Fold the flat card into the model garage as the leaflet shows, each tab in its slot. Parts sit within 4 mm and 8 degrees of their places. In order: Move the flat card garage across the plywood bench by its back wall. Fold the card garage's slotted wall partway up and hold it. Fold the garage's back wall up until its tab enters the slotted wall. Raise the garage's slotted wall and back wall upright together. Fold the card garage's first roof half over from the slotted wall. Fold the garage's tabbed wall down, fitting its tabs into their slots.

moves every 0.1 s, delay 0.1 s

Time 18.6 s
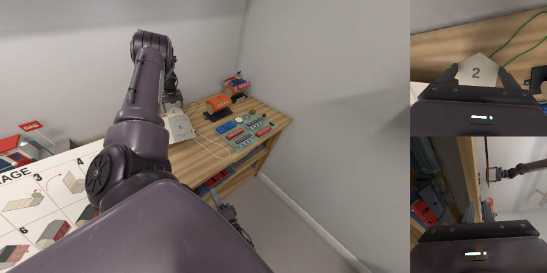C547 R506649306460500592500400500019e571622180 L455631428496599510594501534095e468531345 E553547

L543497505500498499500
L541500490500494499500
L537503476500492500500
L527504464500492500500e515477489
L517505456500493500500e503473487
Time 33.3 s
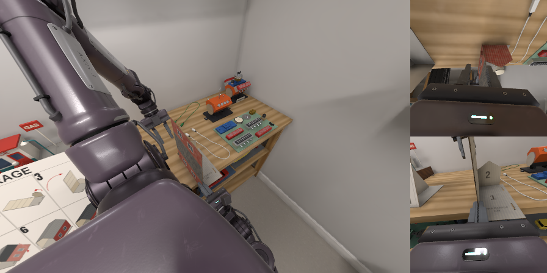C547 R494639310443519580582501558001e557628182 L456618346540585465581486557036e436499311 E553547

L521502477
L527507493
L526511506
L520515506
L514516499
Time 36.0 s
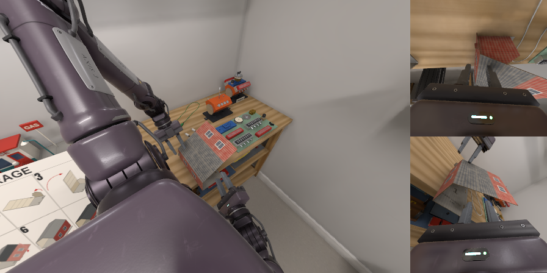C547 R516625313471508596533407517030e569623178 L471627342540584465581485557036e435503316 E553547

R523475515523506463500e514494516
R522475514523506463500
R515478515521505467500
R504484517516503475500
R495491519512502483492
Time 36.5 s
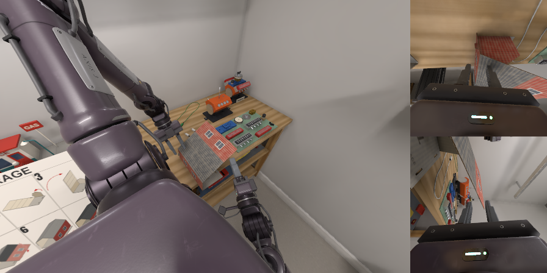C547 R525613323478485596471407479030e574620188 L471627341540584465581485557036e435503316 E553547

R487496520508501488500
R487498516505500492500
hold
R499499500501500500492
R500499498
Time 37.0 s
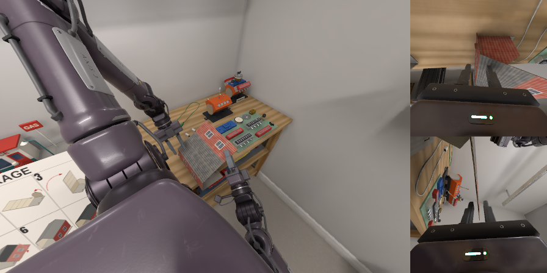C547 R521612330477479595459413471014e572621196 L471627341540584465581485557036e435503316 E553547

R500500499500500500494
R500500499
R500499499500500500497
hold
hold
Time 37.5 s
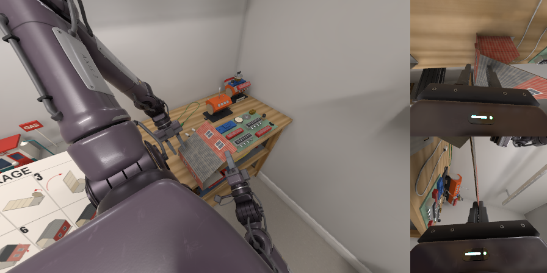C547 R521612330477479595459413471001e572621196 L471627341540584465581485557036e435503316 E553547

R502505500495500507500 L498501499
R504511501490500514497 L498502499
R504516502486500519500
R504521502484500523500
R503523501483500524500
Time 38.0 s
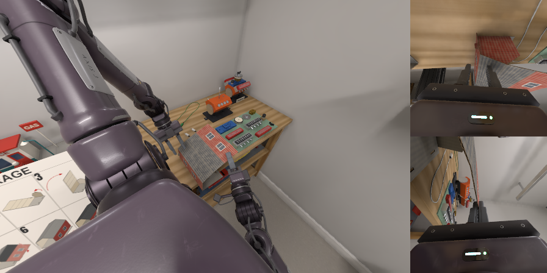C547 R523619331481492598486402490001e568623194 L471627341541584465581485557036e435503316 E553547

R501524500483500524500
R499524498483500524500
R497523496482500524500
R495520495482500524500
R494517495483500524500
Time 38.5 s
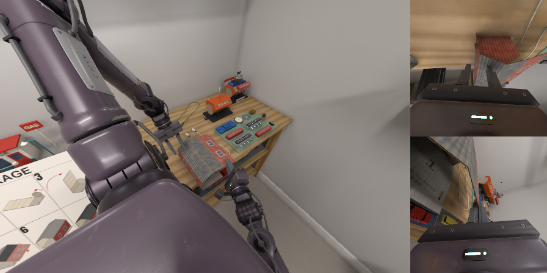C547 R522632331479516596532408523001e563625192 L471627341541584465581485557036e435503316 E553547

R494514495483500524500
R493512494482500524500
R493509494482499524500
R494507494483499524500
R494503494483500524500
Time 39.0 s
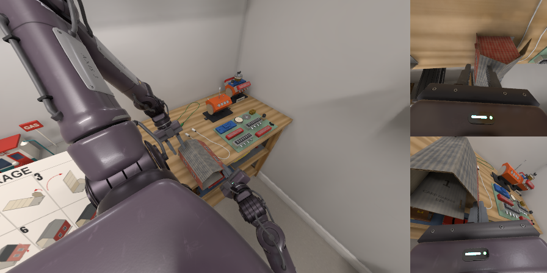C547 R519638328468533589565439546001e559626192 L471627341541584465581485557036e435503316 E553547

R494500494482500524500
R493500494482499524500
R492501493483499524500
R493501494485500520500
R494501494488499515500
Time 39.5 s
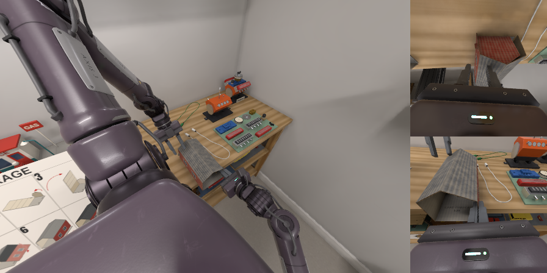C547 R515639325451541576581491557001e555627197 L471627341541584465581485557036e435503316 E553547

R496502496493499509500
R498503497497499504500
R499504498
R499505498
R499505498
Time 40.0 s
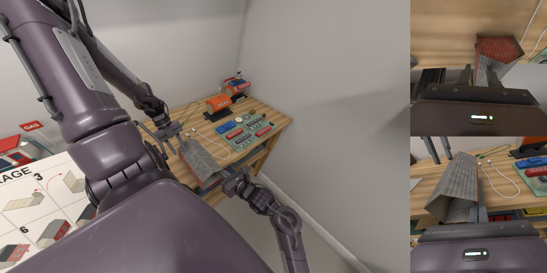C547 R514640325445541573581505558001e553627200 L471627341541584465581485557036e435503316 E553547

hold
hold
R499499498
R499496498
hold
R500497498
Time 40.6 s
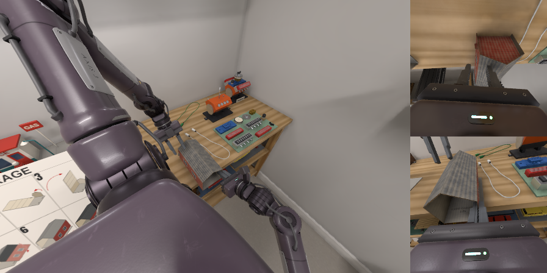C547 R514640324446542573582505558001e553627200 L471627341541584465581485557036e435503316 E553547

hold
hold
R500500498 L493482502
R498501500 L488463506
R493501507 L487454507
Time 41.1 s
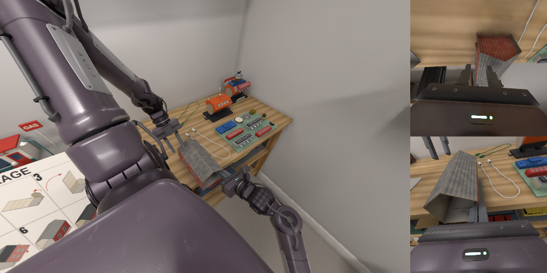C547 R514640324445542573581505558001e553627199 L468619343540585465581486557036e436498310 E553547

R487501516 L487457506e491490473
R484500521 L492474504e486499483
R484500520499500499523 L497492501e493502496
R491500511
R499501502
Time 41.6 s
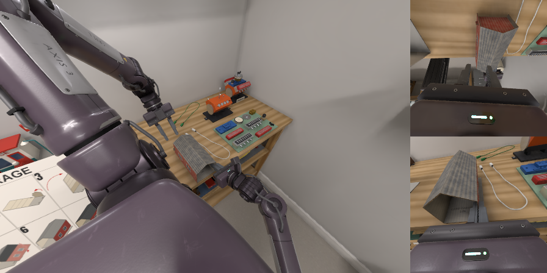C547 R507640334445542572581505559001e551625208 L465608345540585465581486557036e433496302 E553547

hold
hold
hold
R501497497
R511494483
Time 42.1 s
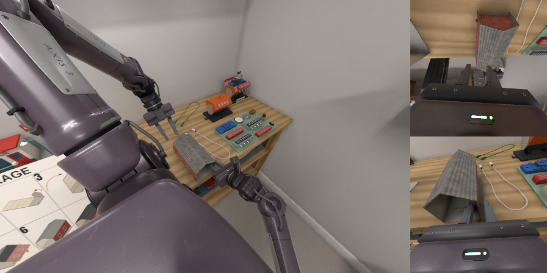C547 R507640333445542572581505559024e551625209 L465608345540585465581486557036e433496302 E553547

R523490467
R528488460
R526489462
R515493477
R504498493
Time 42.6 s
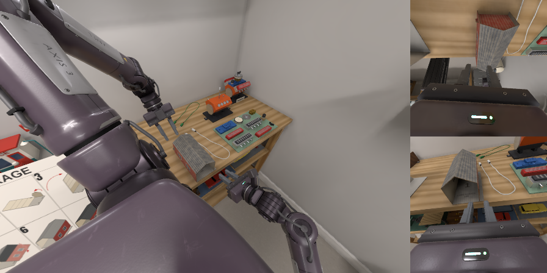C547 R519635317445543572581505558024e556627195 L465607345540585465581486557036e432496303 E553547

hold
hold
hold
hold
R500499498
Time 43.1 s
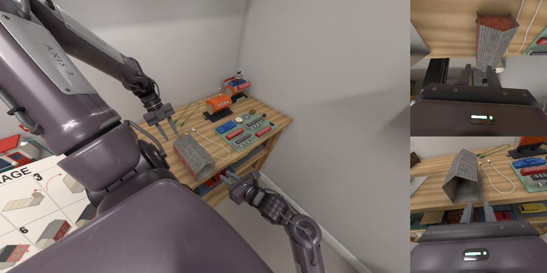C547 R519635317445543572581505558024e557627194 L465608345540585464581486557036e433496302 E553547

hold
hold
hold
hold
hold
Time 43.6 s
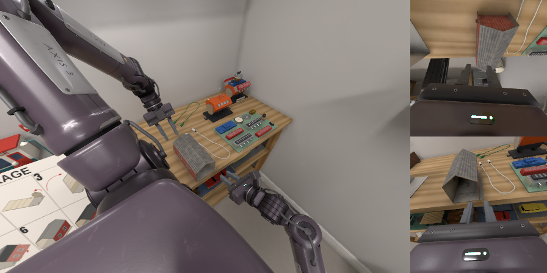C547 R519635317445543572581505558024e557627194 L465608345540585465581486557036e433496302 E553547

hold
hold
hold
hold
hold
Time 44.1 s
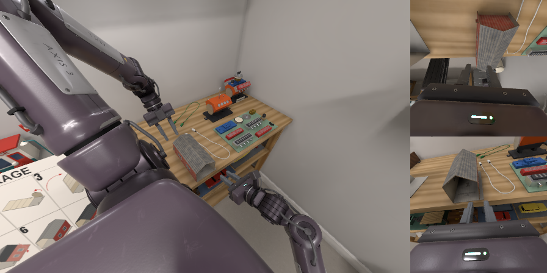C547 R519635317445543572581505558024e557627194 L465608345540585465581486557036e433496302 E553547

done
